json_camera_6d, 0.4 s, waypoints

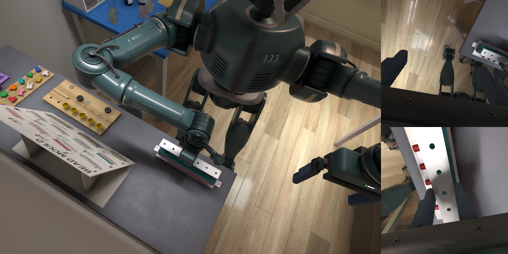R -1 103 735, -14 49 86, -47 73 -49, 30. L 281 128 449, -12 49 86, -93 -36 7, 110. Base. Camera 773, 13 -49 -86
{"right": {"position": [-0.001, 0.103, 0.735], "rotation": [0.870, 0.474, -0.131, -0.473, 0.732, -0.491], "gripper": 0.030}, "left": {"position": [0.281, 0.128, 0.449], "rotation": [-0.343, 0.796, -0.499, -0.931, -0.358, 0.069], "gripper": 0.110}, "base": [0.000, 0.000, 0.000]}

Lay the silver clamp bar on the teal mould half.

{"right": {"position": [-0.003, 0.110, 0.747], "rotation": [0.871, 0.474, -0.131, -0.473, 0.732, -0.491], "gripper": 0.021}, "left": {"position": [0.281, 0.128, 0.449], "rotation": [-0.343, 0.796, -0.498, -0.931, -0.358, 0.069], "gripper": 0.110}, "base": [0.000, 0.000, 0.000]}
